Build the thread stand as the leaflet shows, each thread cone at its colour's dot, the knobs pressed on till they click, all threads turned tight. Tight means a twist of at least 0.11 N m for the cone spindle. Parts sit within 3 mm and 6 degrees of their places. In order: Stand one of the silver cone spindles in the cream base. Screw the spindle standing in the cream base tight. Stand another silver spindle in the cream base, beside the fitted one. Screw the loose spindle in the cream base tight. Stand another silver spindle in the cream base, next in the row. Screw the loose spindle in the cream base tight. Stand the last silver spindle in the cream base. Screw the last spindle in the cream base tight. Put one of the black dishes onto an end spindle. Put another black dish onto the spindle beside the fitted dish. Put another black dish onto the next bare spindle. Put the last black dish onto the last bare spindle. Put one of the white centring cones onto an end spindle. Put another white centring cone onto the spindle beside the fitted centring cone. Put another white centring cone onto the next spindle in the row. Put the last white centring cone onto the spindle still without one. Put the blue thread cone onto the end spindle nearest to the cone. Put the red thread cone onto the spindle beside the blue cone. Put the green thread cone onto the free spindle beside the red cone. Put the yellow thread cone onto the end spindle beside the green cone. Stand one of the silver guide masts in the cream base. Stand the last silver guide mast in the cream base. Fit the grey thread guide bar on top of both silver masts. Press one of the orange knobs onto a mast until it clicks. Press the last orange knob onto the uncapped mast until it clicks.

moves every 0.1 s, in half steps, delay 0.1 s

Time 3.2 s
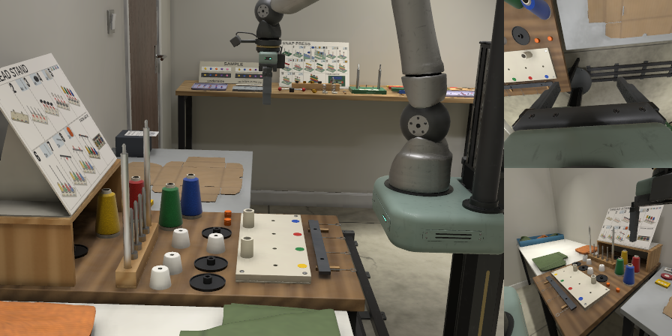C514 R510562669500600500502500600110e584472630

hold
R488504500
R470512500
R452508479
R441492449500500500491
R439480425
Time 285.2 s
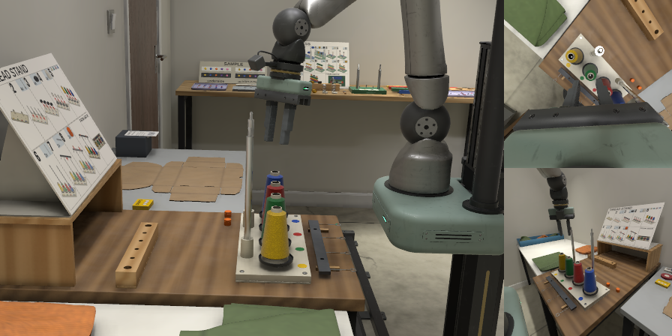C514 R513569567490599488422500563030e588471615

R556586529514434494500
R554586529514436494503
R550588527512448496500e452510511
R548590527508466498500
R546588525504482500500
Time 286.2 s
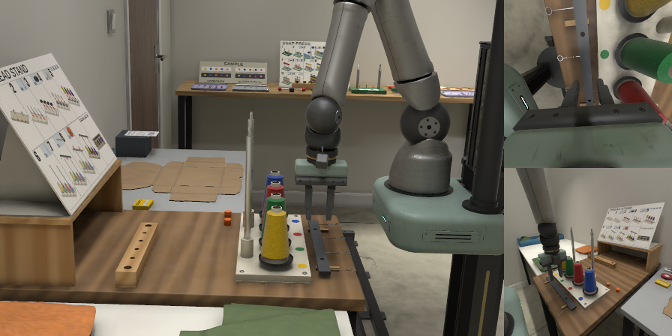C514 R538614580500600500400500502033e566477615

hold
hold
hold
R500520500
R498540500
R498550500
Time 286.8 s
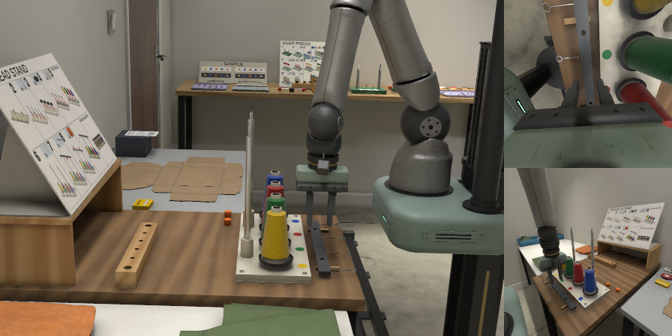C514 R539618580500600500400500502033e564478614

R500550500
R502546500
R500538500
R500522500
hold
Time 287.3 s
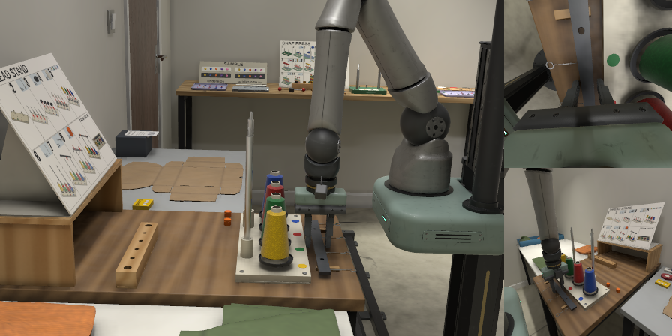C514 R539630580501600500400501502033e553485605

hold
R500498500500500500481
hold
hold
R500500500
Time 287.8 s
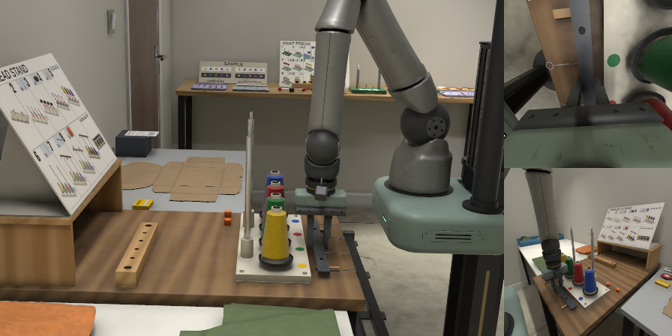C514 R538631580500600500400500502023e552486604

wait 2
R500476500
R498448500
R492422502
R484404500
R476396500
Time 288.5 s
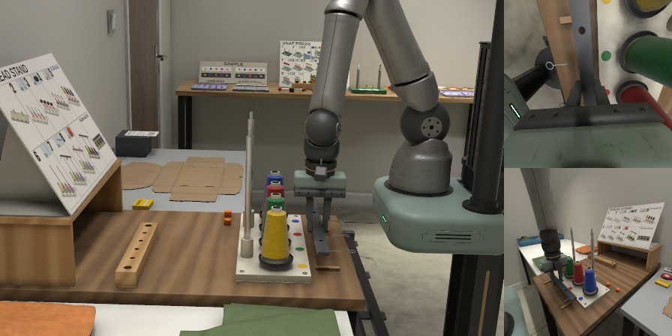C514 R537617580500600500400500502023e560480613

R472396502
R464400501
R460402499
R454404499
R452406501
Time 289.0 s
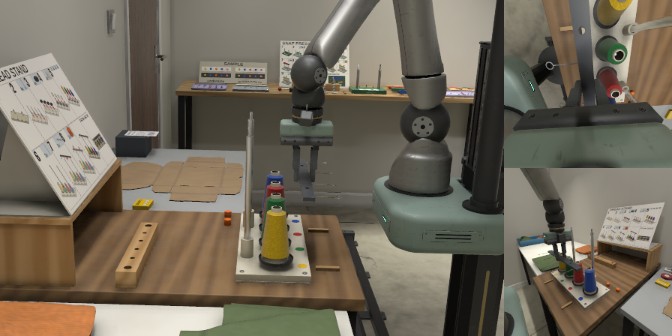C514 R528589580500600500400500502023e583472618

R448408501
R444410501
R438412501
R436416501
R430424501
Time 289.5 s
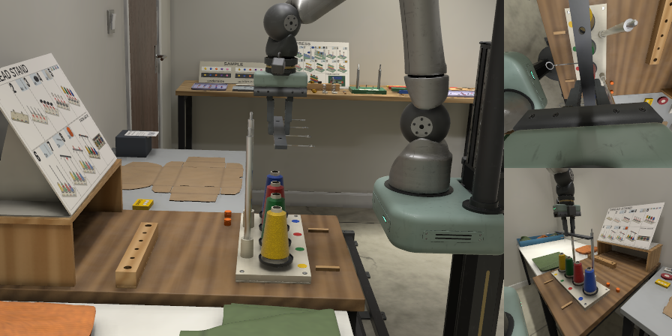C514 R512563580501600500400501502023e588471618

R428438501
R446478501
R472514502
R490518500
hold
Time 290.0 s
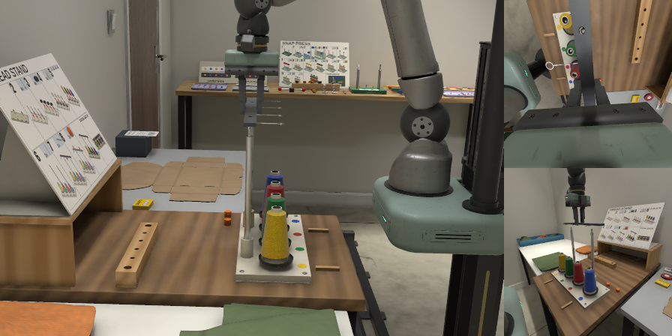C514 R499556581501600500400501502023e576473621

hold
R500498500
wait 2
R500508500
R500518500
R500518500
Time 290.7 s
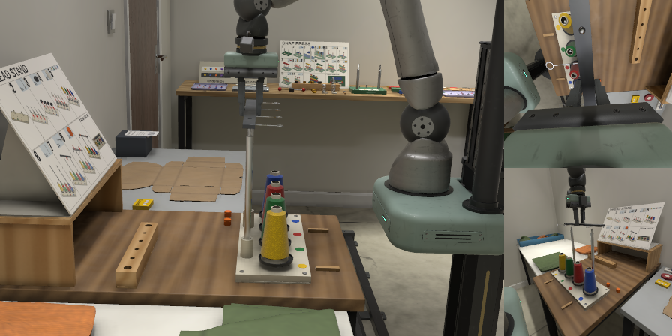C514 R498557581500600500400500502023e575474622

R500514500
R500512500
R500514500
R500514500
R500510500
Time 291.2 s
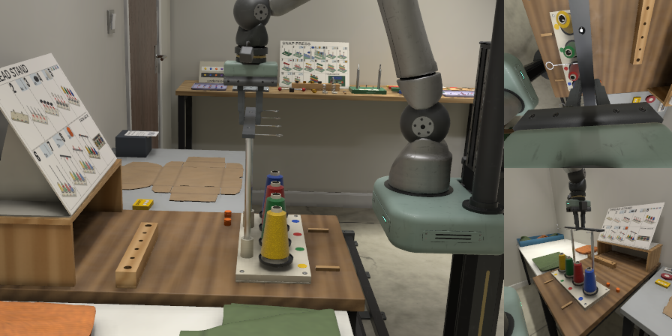C514 R498561581500600500400500502023e574474622

R500504500
hold
hold
R500500500500500500515
hold
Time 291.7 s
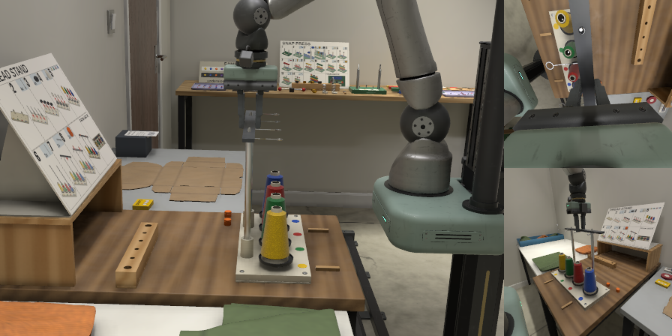C514 R498563581501600500400501502023e573474622

hold
hold
hold
hold
R496480500
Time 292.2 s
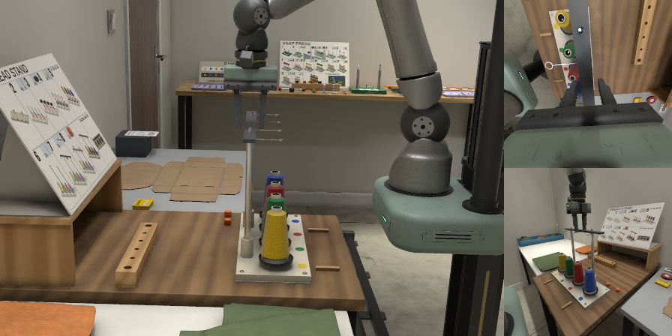C514 R498563581501600500400501502038e573474622

R488462504
R466464525
R445478551
R443506569
R451530575500502500497e463516533
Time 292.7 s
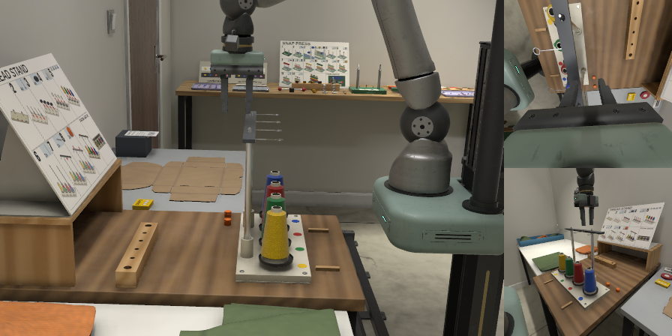C514 R491556586501600500400501502038e570475624

R457548573502518500500e466518531
R465558573506536500500e466518521
R473564570510550498500
R479570568512562498496
R483576564512570496500
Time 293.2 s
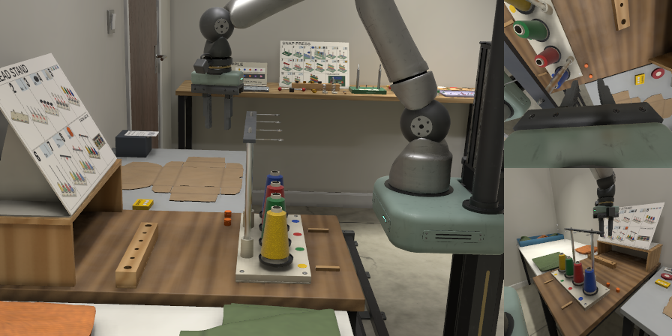C514 R479571609503600505406501533031e560480631

R489578558512576494500
R495582552510578492500
R501584546508578490500
R505586540508576488500
R509590536506570488500
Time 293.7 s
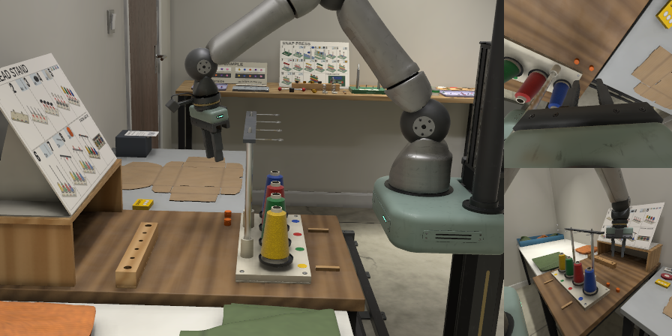C514 R478594624516598508452501588031e547489632

R514590528504560492500
R516582524502550494500
R514564516500532494500
R512546510500516498500
R506522504
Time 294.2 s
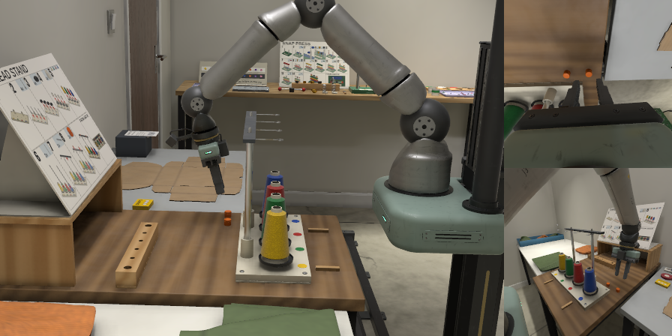C514 R481614630526597501495500600031e535500636

R502506500500500500500
hold
hold
hold
R504516500
R508534500
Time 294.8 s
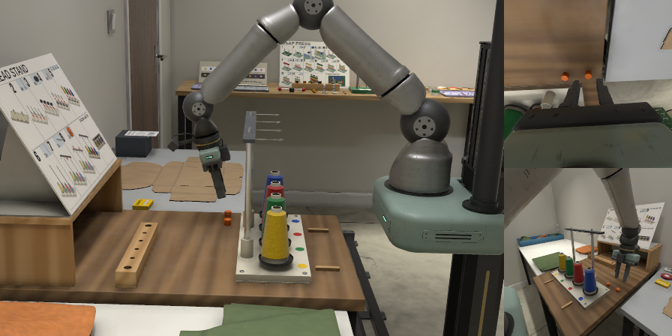C514 R482617631526597500498500600031e535501636

R510544500e486518510
R512544500
R510540500
R508532500
R506518500
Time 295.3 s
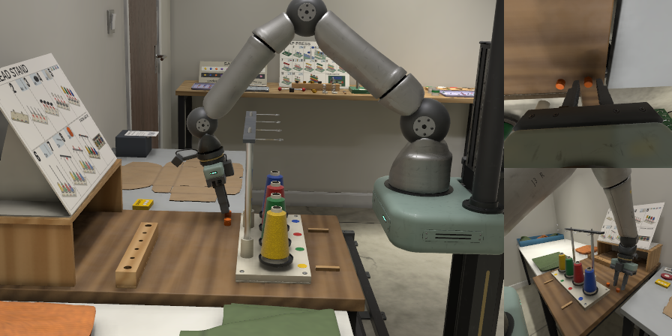C514 R485628631526597500498500600031e531505637

hold
hold
R500500500500500500478
hold
hold
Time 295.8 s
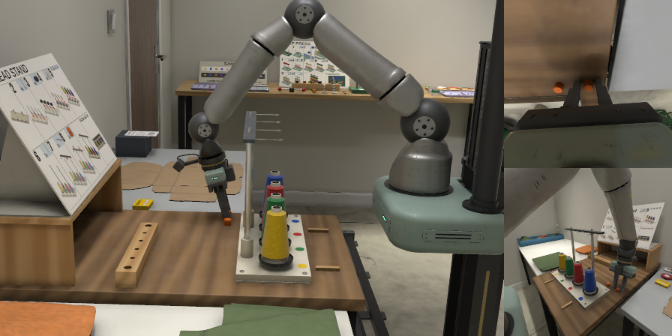C514 R485631631526597500498500600017e530506637

hold
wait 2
R500476504
R500448506
R504422508
R504404508
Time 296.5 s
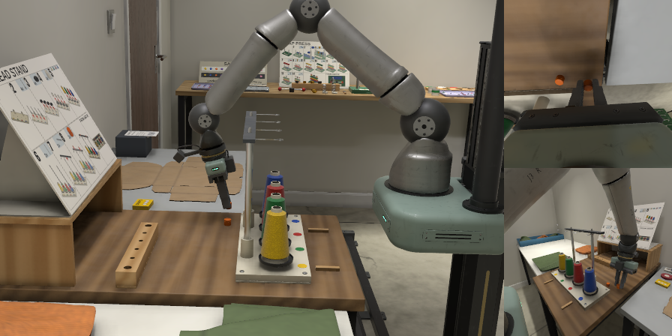C514 R486623631526597500497500600016e533503637

R506394502
R506394496
R506394490
R508394486
R508394484
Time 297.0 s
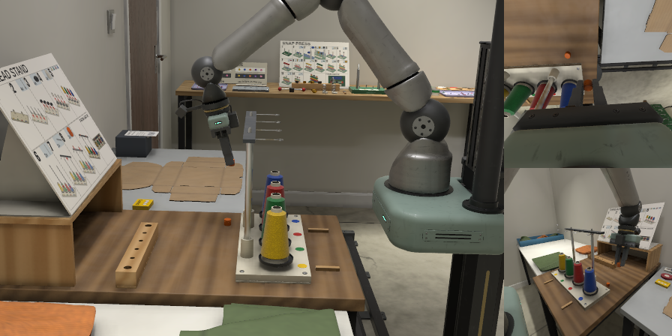C514 R487593631525597501498500600016e547489634

R508396480
R508398476
R508398474
R510398472
R510400468
